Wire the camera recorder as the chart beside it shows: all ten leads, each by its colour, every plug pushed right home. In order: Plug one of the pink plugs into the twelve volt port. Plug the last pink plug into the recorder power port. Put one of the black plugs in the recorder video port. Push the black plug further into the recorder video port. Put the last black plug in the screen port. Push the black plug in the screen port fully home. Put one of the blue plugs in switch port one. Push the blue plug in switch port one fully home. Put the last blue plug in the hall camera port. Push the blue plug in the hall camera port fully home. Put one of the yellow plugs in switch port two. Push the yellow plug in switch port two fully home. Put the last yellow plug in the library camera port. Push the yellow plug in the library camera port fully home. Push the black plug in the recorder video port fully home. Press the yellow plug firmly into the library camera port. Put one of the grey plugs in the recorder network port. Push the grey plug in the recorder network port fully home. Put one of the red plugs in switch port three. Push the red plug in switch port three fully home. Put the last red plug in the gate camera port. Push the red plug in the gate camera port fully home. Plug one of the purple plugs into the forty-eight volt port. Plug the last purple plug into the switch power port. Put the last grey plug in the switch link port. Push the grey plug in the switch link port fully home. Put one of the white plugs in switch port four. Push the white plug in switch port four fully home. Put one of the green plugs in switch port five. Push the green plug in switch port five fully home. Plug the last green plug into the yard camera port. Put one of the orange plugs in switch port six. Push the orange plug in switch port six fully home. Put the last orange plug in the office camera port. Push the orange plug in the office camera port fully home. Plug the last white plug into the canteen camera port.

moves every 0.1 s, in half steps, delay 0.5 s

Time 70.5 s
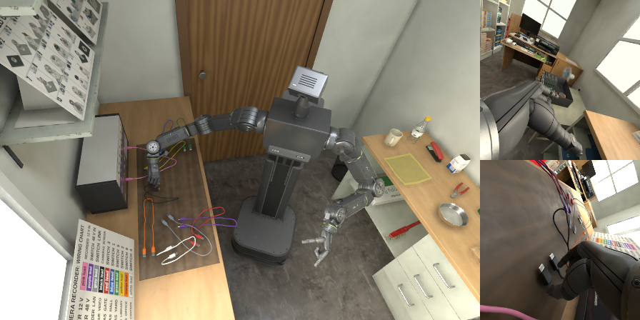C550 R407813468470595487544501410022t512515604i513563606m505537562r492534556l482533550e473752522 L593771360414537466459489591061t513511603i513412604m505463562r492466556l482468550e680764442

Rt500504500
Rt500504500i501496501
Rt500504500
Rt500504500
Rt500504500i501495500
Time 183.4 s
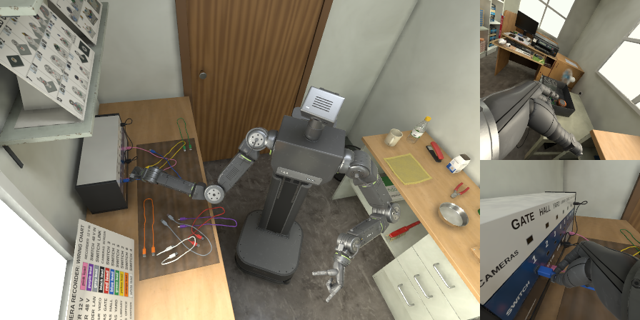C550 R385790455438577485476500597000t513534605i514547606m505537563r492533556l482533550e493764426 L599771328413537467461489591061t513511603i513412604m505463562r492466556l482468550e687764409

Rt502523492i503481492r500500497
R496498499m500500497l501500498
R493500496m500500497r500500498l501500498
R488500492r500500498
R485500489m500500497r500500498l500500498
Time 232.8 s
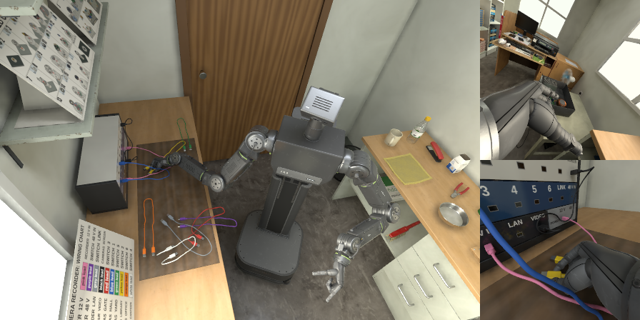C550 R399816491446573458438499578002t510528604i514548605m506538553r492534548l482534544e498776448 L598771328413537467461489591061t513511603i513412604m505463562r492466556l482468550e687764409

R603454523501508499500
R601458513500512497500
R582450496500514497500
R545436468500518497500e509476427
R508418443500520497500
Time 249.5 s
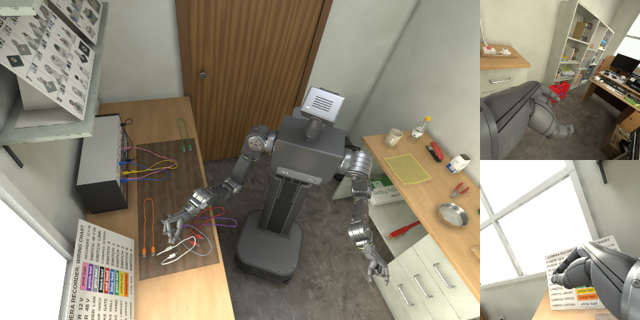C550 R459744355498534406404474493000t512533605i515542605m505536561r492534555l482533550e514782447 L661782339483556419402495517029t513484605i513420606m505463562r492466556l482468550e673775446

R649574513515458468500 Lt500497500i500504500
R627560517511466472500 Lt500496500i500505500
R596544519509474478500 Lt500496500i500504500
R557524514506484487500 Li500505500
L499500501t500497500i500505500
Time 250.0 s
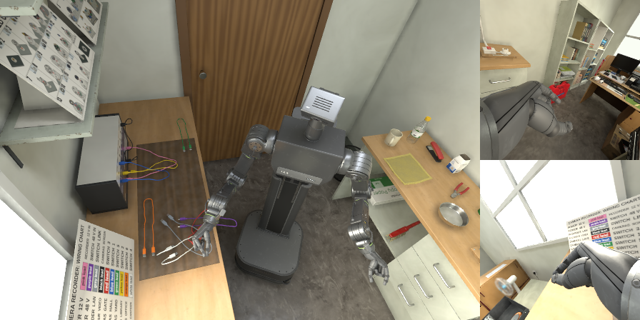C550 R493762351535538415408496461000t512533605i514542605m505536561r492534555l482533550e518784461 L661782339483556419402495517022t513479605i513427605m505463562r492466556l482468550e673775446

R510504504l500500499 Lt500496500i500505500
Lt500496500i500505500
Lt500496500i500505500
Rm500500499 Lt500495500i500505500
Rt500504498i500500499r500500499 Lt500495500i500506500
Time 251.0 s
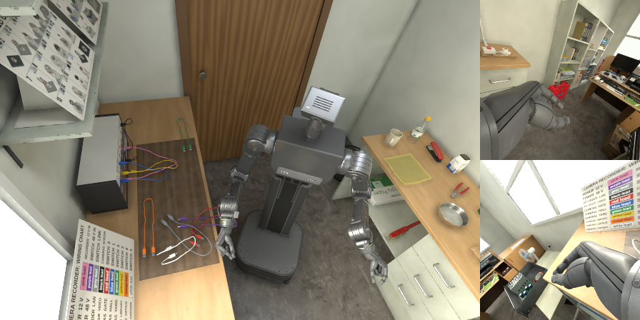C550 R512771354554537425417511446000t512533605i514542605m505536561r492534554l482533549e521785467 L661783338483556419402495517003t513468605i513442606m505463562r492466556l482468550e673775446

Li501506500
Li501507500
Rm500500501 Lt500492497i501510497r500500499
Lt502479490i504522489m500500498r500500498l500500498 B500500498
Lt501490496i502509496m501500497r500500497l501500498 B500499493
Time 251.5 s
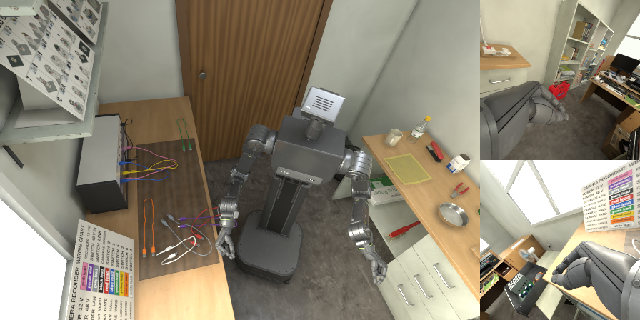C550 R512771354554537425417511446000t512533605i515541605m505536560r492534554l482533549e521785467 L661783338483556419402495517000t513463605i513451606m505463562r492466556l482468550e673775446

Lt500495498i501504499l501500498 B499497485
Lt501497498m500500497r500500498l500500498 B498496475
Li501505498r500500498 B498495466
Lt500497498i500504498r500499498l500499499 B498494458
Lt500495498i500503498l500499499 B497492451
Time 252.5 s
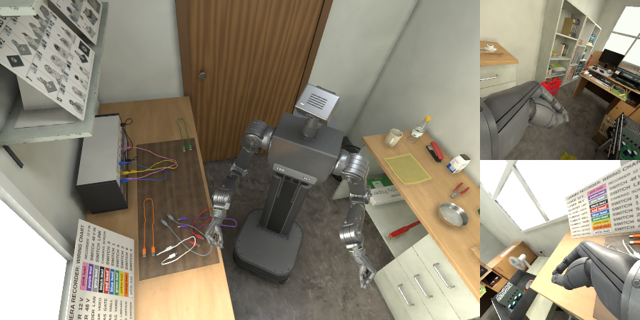C550 R498771366545537419411511456000t512533605i515542605m505536561r492534554l482533549e520785475 L644783333474556421404495529000t512466604i514457605m505463557r492466551l482467547e669775439

Rm500500499 B495487418
Lt500495498i500500499 B494487416
B494487415
Li500500499 B494487415
Li500500499 B494487416
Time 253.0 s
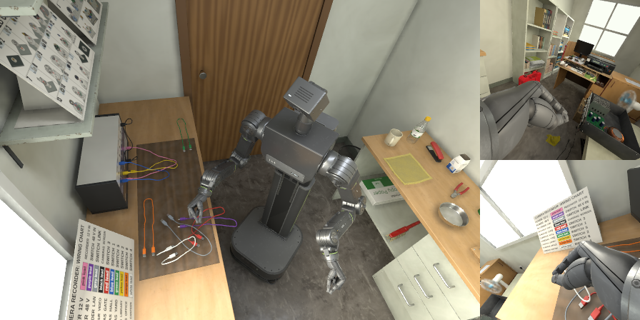C550 R471771399521537410402511482000t512533605i515542605m505536561r492534554l482533549e523785500 L602783328453556431416495554000t512466604i515458605m505463557r492465551l482467546e655775422

Ri500500499 Li500500499 B494488417
B495488420
B495489424
Rt500503499i500501500 B495489428
Lt500496498 B496490433
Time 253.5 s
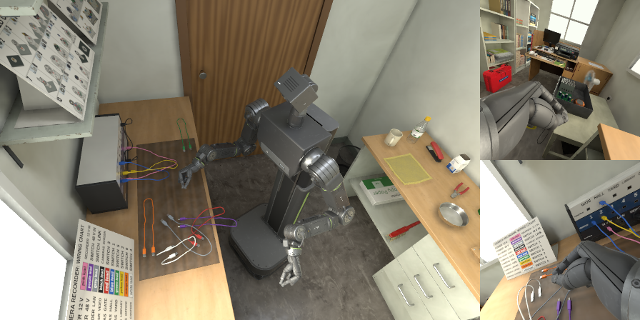C550 R452771445493537408401512512000t512533605i515542605m505536560r492534554l482533549e533785525 L556783336435556449436495577000t512466604i515458605m505463557r492465551l482467546e634775410

B497491440
B497492447
Li500499499 B497493454
B497494462
B498495471
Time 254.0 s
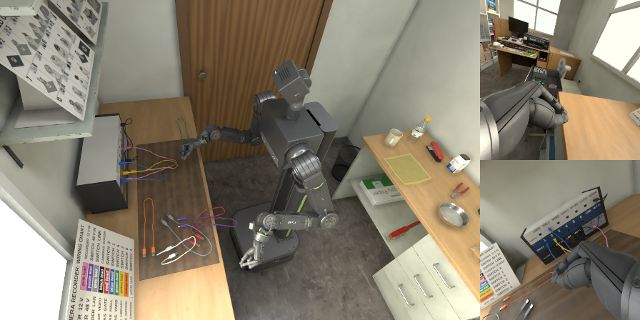C550 R448771484470537412408511536000t511533605i515541605m505536560r492534554l482533549e545785539 L521783353424556467457495590000t512466604i515458605m505463557r492465551l482467546e618775405

B499497479
B500498488
B500499494
B501499493
B502499486
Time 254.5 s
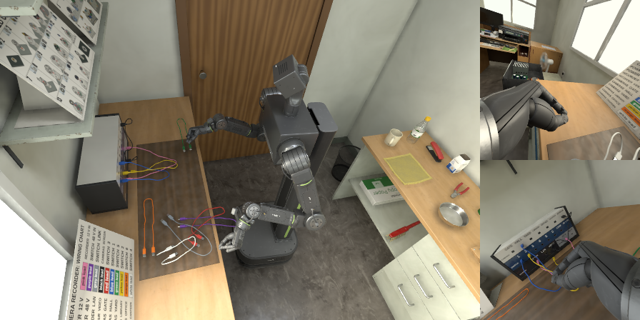C550 R452771512455537419416511553000t511533605i515541605m505536560r492534554l482533549e558785551 L500782370419556481474495596000t512466604i515458605m505463557r492465551l482467546e602775404

B503497476
B504496467
B505495458
B505494451
B506493443
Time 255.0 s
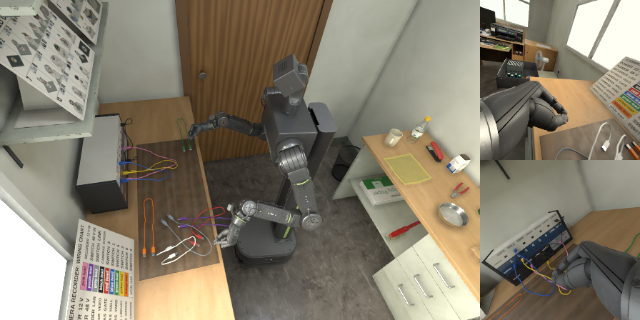C550 R452771518451537421418511556000t511533605i515541605m505536560r492534554l482533549e560785552 L495783374418556484478495597000t512466604i515458605m505463557r492465551l482467546e599775404

B507493437
B508492431
B508491426
Li500499500 B509491422
B509491419
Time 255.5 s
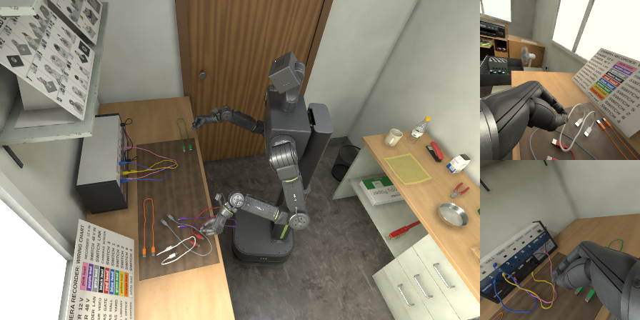C550 R456771540439537430428511568000t511533605i515541605m505536560r492534554l482533549e568785557 L475783392417556498494495600000t512466603i515458605m505463557r492465551l482467546e583775405

B510490417
B510489415
B510490414
B509490415
Rt501504499 B509490417
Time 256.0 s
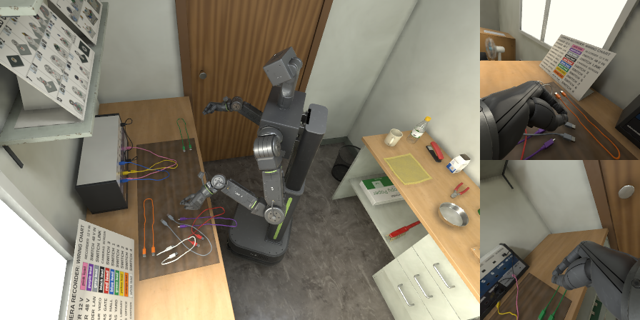C550 R469771573424537446446511584000t511533605i515541605m505536560r492534554l482533549e580785562 L452783424419556518518495598000t512466603i515458605m505463557r492465551l482467546e562775410

B509490419
B509491422
B508491427
B508492433
B507493438
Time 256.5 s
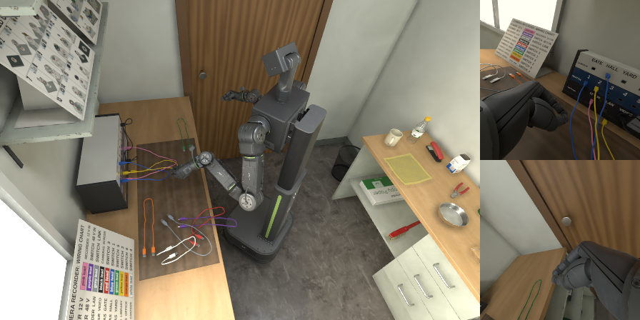C550 R499771611411537475477511597000t511533605i515541605m505536560r492534554l482533549e602785563 L433783477429556544550495587000t512466603i515458605m505463557r492465551l482467546e530775428

B506494445
Ri500501500 B505494452
B505495460
Lt500496499 B504496468
B503497477
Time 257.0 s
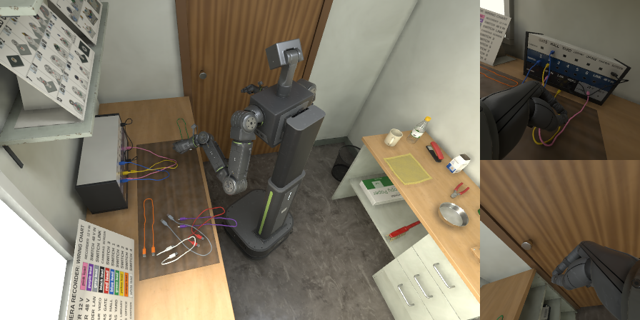C550 R527771631407537497501512599000t512533605i515542605m505536560r492534554l482533549e615785561 L431782516442556559569495572000t512466603i515457605m505463557r492465551l482467546e515775444

B502498486
Lt500496498
Li501499499
hold
hold
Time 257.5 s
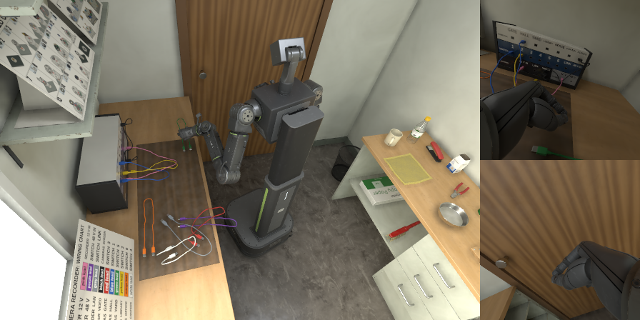C550 R547771640408537511516512598000t512533605i515542605m505536560r492534554l482533549e624785557 L435783541451556567579495561000t512466604i515457605m505463557r492465551l482467546e506775458

hold
Ri500501500
L498500496500498500500
L491504486499492499500e522514517
L476512470496480499500e545528540
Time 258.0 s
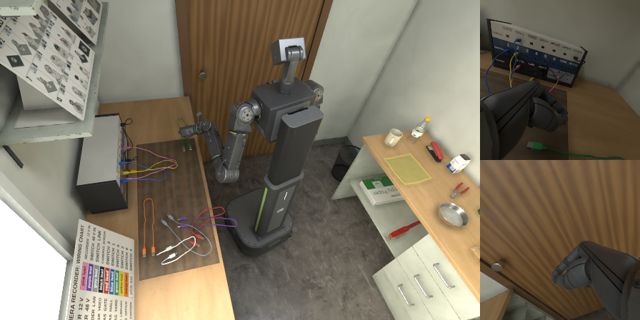C550 R549771641408537512518511598000t512533605i515542605m505536560r492534554l482533549e625785556 L436783543453556568580495560000t512466603i516458605m505463557r492465551l482467546e505775461

L455522446493462496500e553538564
L434534424490446493500i500499499
L416542405487432491500
L402548393487424488500e489532595
L398550386486420485500e486534630
L398552389488420484500e475528650
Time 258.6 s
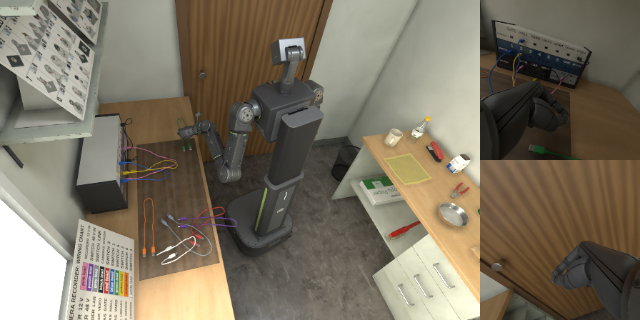C550 R549771641408537512518511598000t512533605i515542605m505536560r492534554l482533549e625785556 L432784539447557563575496567000t512466603i516458605m505463557r492465551l482467546e510778465

L402552396491424483500e457514650
L409552410492436485500e442498631
L418552429497452489500i500499499e439488609
L427552450498470493500e444484589
L432552468498484496500e447482562
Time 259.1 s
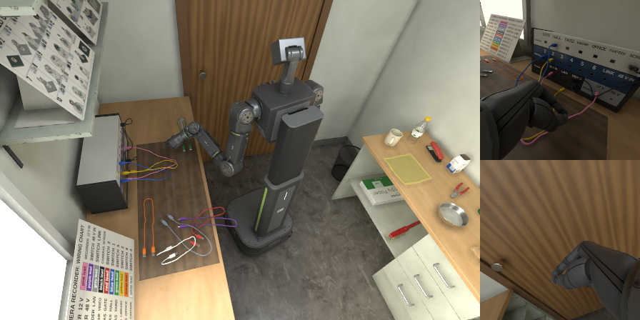C550 R549771641408537512518511598000t512533605i515542605m505536560r492534554l482533549e625785556 L414792520431565531539498592000t512466603i516458605m505463557r492465551l482467546e510783479

L442548480499492499500
L454538488
Rt500503498 L470526492
L484512494
Rt500504498i500500499 L493504496
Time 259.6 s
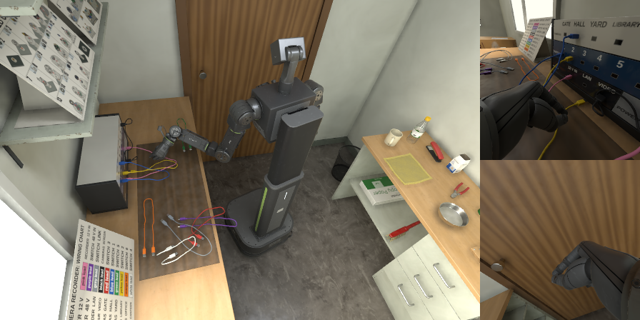C550 R549771641408537512518511598000t512533605i515542605m505536560r492534554l482533549e625784556 L396803504430572503504500600000t512466603i516458605m505463557r492465551l482467546e501784504

Rt501505498i501499499m500500499r500501499l501501499
Rm500500498r500501498l501501498
Ri500500499 Li500499499
Ri500500499r500500498l500500499
Ri500500499m500500499l500500499
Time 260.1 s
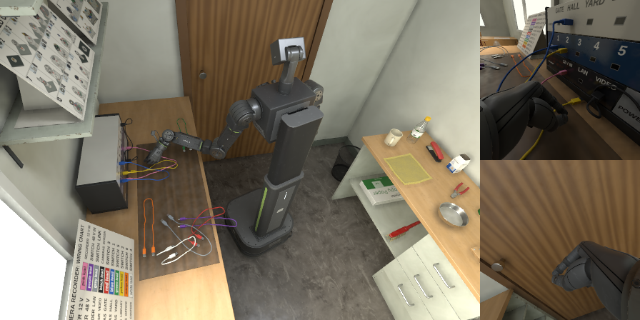C550 R549771641408537512518511598000t511533604i515541605m505536560r492534554l482533549e625785556 L388810502431572501502500600000t512466603i516458605m505463557r492465551l482467546e493781508

Ri500501499
hold
Ri500501499
Ri500501499
Ri500501499
Ri500501499 Li500499499
Ri500501499
Rt500504498i500501499 L501496501
Ri500501499
Rt500504499
Ri500501499
Li500499499
hold
Ri500501499 L503500497
L501498490500498497500
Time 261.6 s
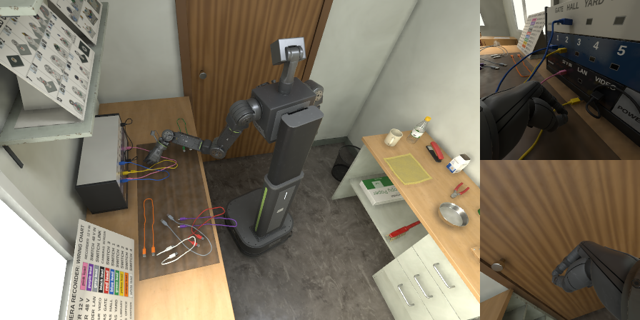C550 R549771641408537512518511598000t511533603i516541605m505536557r492534551l482534546e625785556 L388810502431572501502500600000t512466603i516458605m505463557r492465551l482467546e493781508

L500498482501498493500
L495496466501494487500i500499499
L490496454499494483500
L477496447499492483500e457482499
L465496449499494483500e449476508
L454498461e442472510
L449504473
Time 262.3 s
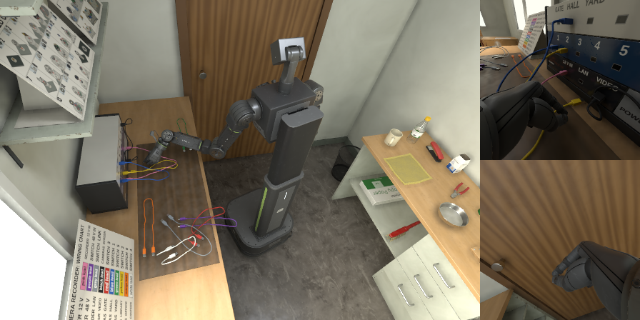C550 R549771641408537512518511598000t511533604i516541605m505536557r492534551l482534546e625785556 L388810500433574501501500600000t512466603i515458605m505463557r492465551l482467546e492781508

L452508481i500499499
L461514486
Ri501501499 L475514491
Ri501501499 L487514496
Ri500501499 L494508497t501500500i500495500m500500501r500500501l500500501
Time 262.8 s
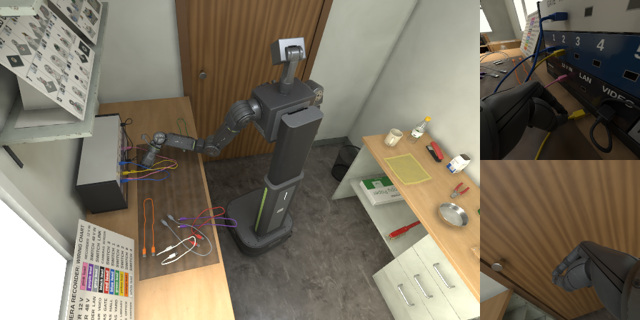C550 R549771641408537512518511598000t511533604i516541605m505536557r492534551l482534546e625785556 L381810491440580498497501600000t512466603i515458605m505463557r492465551l482467546e482777509

Ri500501499 Lt500508501i499486502m500500503r500500502
Ri500501499 L500500500t500514501i498480502m500500505r500499503l500501503
Ri500501499 Lt500513500i498484500r500500502
Ri500501499 Lt500508500i498491499r500500502
Ri500501499 Lt500503500i499498498l500500501
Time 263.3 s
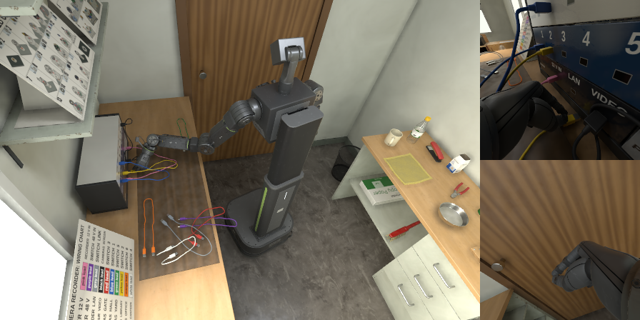C550 R549771641408537512518511598000t511533604i517541605m505536557r492534551l482534546e625785556 L375813490441580498497501600000t512467603i515458605m505463557r492465551l482467546e476773508

Ri500501499 Lt500500501
Ri500501499 Lt500499500r500501501
Ri500501499 L503502500
Ri500501499 L501506499
Ri500501499 L500514500
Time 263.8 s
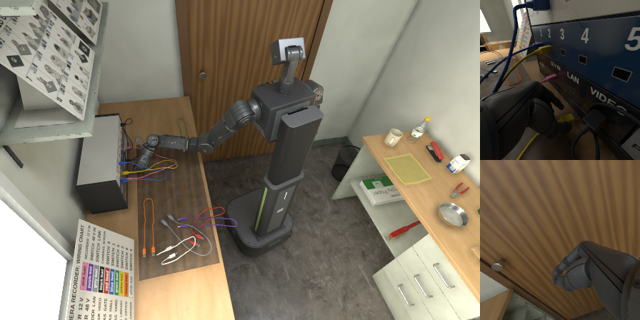C550 R549771641408537512518511598000t511533604i516541605m505536557r492534551l482534546e625785556 L375813490441580498497501600016t512480604i513441607m505463562r492465554l482468549e476773508

Ri500501499 L499520499t500499500
Ri500501499 L499520499
Ri500501499 L499516499
Ri500501499 L500510500
Ri500501499
Ri500501499 L503500500
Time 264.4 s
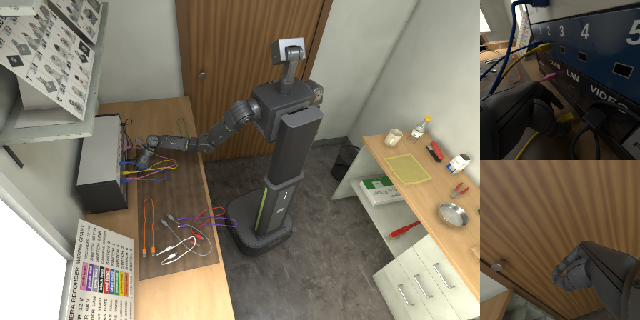C550 R549771641408537512518511598000t511533604i516541605m505536557r492534551l482534546e625785556 L375816490441580498497501600015t512479604i513441606m505463562r492466556l482467550e475773508

Ri500501499
Ri500501499
Ri500501499
Ri500501499
Ri500501499
